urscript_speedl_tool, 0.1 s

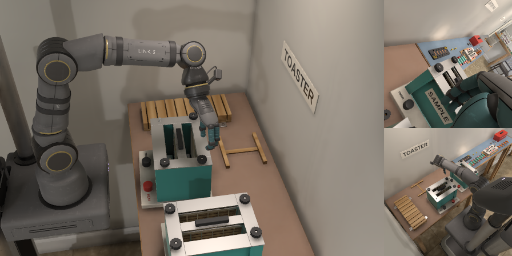R 42 769 848, -5 100 -2, 39 0 -92, 36, tips 12 15 105, 18 63 105, 4 63 106. Base. Camera 1009, 0 65 76, 100 0 0

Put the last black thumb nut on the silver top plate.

speedl(in_tool([0.013, 0.037, 0.051, -0.11, -0.14, -1.35]), a=5)
rq_move(141)
set_thumb([0.000, 0.000, 0.000])
set_index([0.000, 0.000, 0.000])
set_middle([0.000, 0.000, 0.000])
set_base([0.000, 0.000, 0.00])
